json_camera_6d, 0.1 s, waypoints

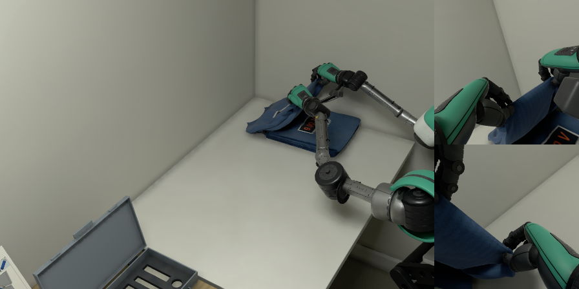R 412 -261 2195, -23 28 93, -63 -78 8, 0, tips 11 43 122, 22 57 125, 4 60 127, -13 52 122, -28 53 109. L 329 -179 2082, 4 18 98, 52 84 -18, 0, tips 20 -44 123, 21 -59 127, 4 -55 125, -12 -50 119, -28 -51 109. Base. Camera 1255, -4 -82 -57
{"right": {"position": [0.412, -0.261, 2.195], "rotation": [-0.745, 0.567, -0.353, -0.626, -0.776, 0.076], "gripper": 0.000, "thumb": [0.011, 0.043, 0.122], "index": [0.022, 0.057, 0.125], "middle": [0.004, 0.060, 0.127], "ring": [-0.013, 0.052, 0.122], "little": [-0.028, 0.053, 0.109]}, "left": {"position": [0.329, -0.179, 2.082], "rotation": [0.853, -0.518, 0.060, 0.520, 0.836, -0.177], "gripper": 0.000, "thumb": [0.020, -0.044, 0.123], "index": [0.021, -0.059, 0.127], "middle": [0.004, -0.055, 0.125], "ring": [-0.012, -0.050, 0.119], "little": [-0.028, -0.051, 0.109]}, "base": [0.000, 0.000, 0.000]}

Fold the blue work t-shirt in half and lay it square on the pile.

{"right": {"position": [0.427, -0.246, 2.197], "rotation": [-0.758, 0.553, -0.345, -0.604, -0.795, 0.052], "gripper": 0.000, "thumb": [0.020, 0.074, 0.104], "index": [0.020, 0.037, 0.116], "middle": [0.005, 0.046, 0.120], "ring": [-0.013, 0.052, 0.121], "little": [-0.027, 0.055, 0.109]}, "left": {"position": [0.344, -0.164, 2.084], "rotation": [0.864, -0.501, 0.057, 0.504, 0.852, -0.141], "gripper": 0.000, "thumb": [0.020, -0.075, 0.105], "index": [0.019, -0.034, 0.115], "middle": [0.005, -0.045, 0.120], "ring": [-0.012, -0.050, 0.119], "little": [-0.028, -0.051, 0.109]}, "base": [0.001, 0.000, 0.000]}
